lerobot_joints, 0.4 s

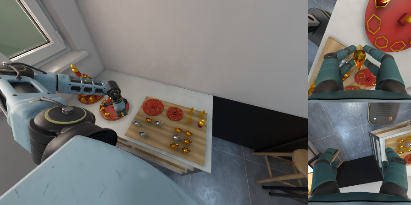R joints 137 102 -112 134 -80 113 126, 300 -368 1121, 0 0 -100, 0 100 0, 112, tips 19 -66 131, 19 66 131, -19 66 131, -19 -66 131. L joints 54 100 -91 120 -104 56 75, 293 434 863, 0 -1 -100, 63 78 -1, 15, tips 19 15 131, 19 -16 130, -19 -15 130, -19 15 130. Torso joints 761. Base. Head 36 52. Camera 112 44 1454, 50 36 -79, 59 -81 0
{"right_j1.pos": 136.6, "right_j2.pos": 102.2, "right_j3.pos": -112.5, "right_j4.pos": 134.1, "right_j5.pos": -79.7, "right_j6.pos": 112.5, "right_j7.pos": 125.9, "right_grip.pos": 100, "right_thumb_x.pos": 18.6, "right_thumb_y.pos": -65.9, "right_thumb_z.pos": 131.1, "right_index_x.pos": 18.6, "right_index_y.pos": 65.8, "right_index_z.pos": 131.2, "right_middle_x.pos": -18.6, "right_middle_y.pos": 65.8, "right_middle_z.pos": 131.2, "right_ring_x.pos": -18.6, "right_ring_y.pos": -65.8, "right_ring_z.pos": 131.2, "left_j1.pos": 54.3, "left_j2.pos": 100.0, "left_j3.pos": -90.9, "left_j4.pos": 119.6, "left_j5.pos": -103.7, "left_j6.pos": 55.6, "left_j7.pos": 74.8, "left_grip.pos": 13, "left_thumb_x.pos": 18.6, "left_thumb_y.pos": 15.4, "left_thumb_z.pos": 130.6, "left_index_x.pos": 18.6, "left_index_y.pos": -15.7, "left_index_z.pos": 130.5, "left_middle_x.pos": -18.6, "left_middle_y.pos": -15.3, "left_middle_z.pos": 130.4, "left_ring_x.pos": -18.6, "left_ring_y.pos": 14.7, "left_ring_z.pos": 130.4, "t1.pos": 761.0, "forward.pos": 0.0, "left.pos": 0.0, "turn_left.pos": 0.0, "pan.pos": 35.9, "tilt.pos": 52.0}

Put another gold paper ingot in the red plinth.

{"right_j1.pos": 136.5, "right_j2.pos": 102.3, "right_j3.pos": -112.5, "right_j4.pos": 134.2, "right_j5.pos": -79.9, "right_j6.pos": 112.5, "right_j7.pos": 125.9, "right_grip.pos": 100, "right_thumb_x.pos": 18.6, "right_thumb_y.pos": -65.8, "right_thumb_z.pos": 131.2, "right_index_x.pos": 18.6, "right_index_y.pos": 65.7, "right_index_z.pos": 131.2, "right_middle_x.pos": -18.6, "right_middle_y.pos": 65.7, "right_middle_z.pos": 131.2, "right_ring_x.pos": -18.6, "right_ring_y.pos": -65.7, "right_ring_z.pos": 131.2, "left_j1.pos": 53.7, "left_j2.pos": 100.8, "left_j3.pos": -97.7, "left_j4.pos": 106.8, "left_j5.pos": -97.3, "left_j6.pos": 46.2, "left_j7.pos": 68.3, "left_grip.pos": 11, "left_thumb_x.pos": 18.6, "left_thumb_y.pos": 14.1, "left_thumb_z.pos": 129.9, "left_index_x.pos": 18.6, "left_index_y.pos": -14.6, "left_index_z.pos": 130.8, "left_middle_x.pos": -18.6, "left_middle_y.pos": -14.5, "left_middle_z.pos": 130.3, "left_ring_x.pos": -18.6, "left_ring_y.pos": 13.4, "left_ring_z.pos": 129.9, "t1.pos": 761.5, "forward.pos": 0.0, "left.pos": 0.0, "turn_left.pos": 0.0, "pan.pos": 35.8, "tilt.pos": 52.0}
